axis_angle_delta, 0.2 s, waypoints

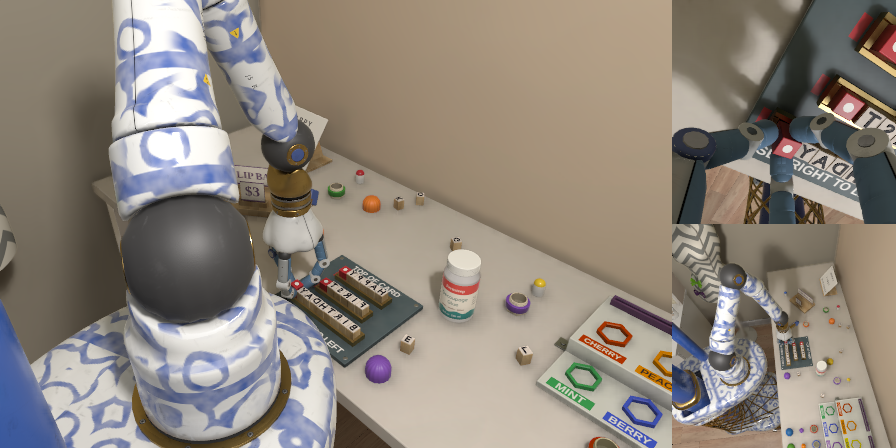R 373 77 765, 0 -1 -100, -37 -93 1, 13, tips 0 -14 144, 13 6 145, -15 6 145. Base. Camera -235 -273 1361, 75 34 -56, 42 -91 0

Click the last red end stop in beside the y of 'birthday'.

position: 0.0 0.0 0.0; gripper: 1.6; thumb: 0.0 -0.5 0.1; index: 0.2 0.3 0.0; middle: -0.1 0.3 0.0
